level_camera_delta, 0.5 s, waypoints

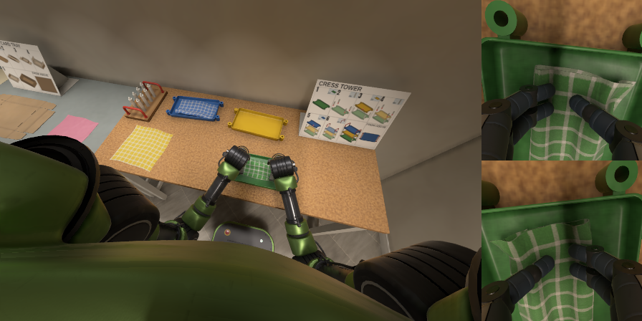R 165 752 313, 0 100 -1, -24 -1 -97, 15, tips 0 -17 146, 12 16 147, -12 15 146. L 1 752 352, 0 100 -1, 22 1 98, 15, tips 0 17 146, 12 -15 147, -12 -15 147. Base. Camera 775, 0 89 46, 100 0 0

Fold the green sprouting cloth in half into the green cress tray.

R497501489500500500501t500500500i500500500m500500500 L497501489500500500501t500500500i500499500m500500500 B500500500
